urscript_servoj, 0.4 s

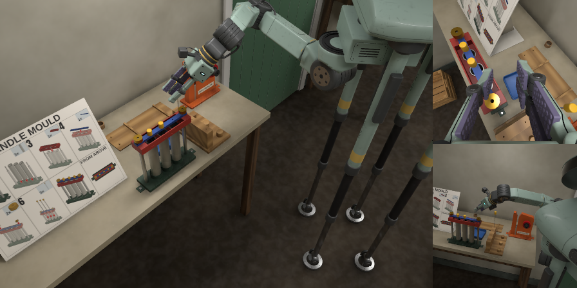R joints 49 97 -66 127 -108 81 58, 728 149 275, 67 25 -70, 36 -93 1, 34. Torso joints 608. Base. Camera 525 1042 1003, 5 -69 -73, -100 -8 1
servoj([0.8607, 1.6933, -1.1470, 2.2124, -1.8906, 1.4178, 1.0141])
rq_move(183)
set_torso([0.608])
set_base([0.000, 0.000, 0.0000])

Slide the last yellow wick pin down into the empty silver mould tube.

servoj([1.1471, 1.5813, -1.0539, 2.3225, -1.7892, 1.3888, 0.8216])
set_base([0.000, 0.000, -0.0001])
